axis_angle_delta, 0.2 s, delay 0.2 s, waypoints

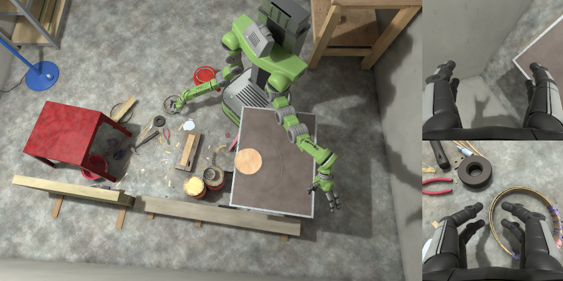R 521 -448 72, 54 -31 -79, -49 -87 0, 31, tips 18 -24 147, 18 23 147, -18 24 147, -18 -23 147. L 403 803 803, 33 52 -78, -7 -81 -58, 126, tips 18 74 147, 18 -74 147, -18 -74 147, -18 74 147. Camera 861 624 2246, -17 -28 -95, -74 67 -6

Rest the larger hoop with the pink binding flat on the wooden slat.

right position: 1.2 0.1 -2.6; rotation: -0.38 0.00 0.92 0.4; gripper: 3.2; thumb: 0.0 0.0 0.0; index: 0.0 0.0 0.0; middle: 0.0 0.0 0.0; ring: 0.0 0.0 0.0
left position: 0.0 0.1 0.0
